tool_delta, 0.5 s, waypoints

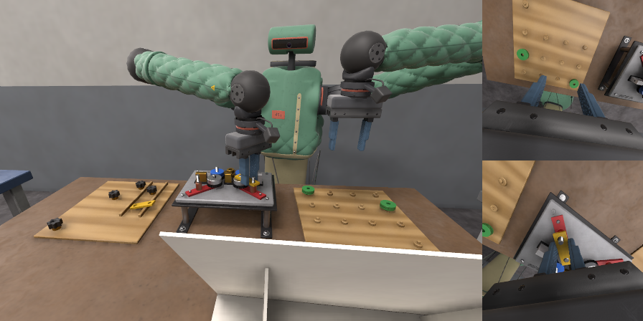R 18 260 514, 0 100 0, -73 0 -69, 21. L 263 187 546, 0 100 0, -100 0 9, 60. Camera 376, 0 38 92, 100 1 0

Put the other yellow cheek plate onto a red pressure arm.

R499501497500500500515 L500500500
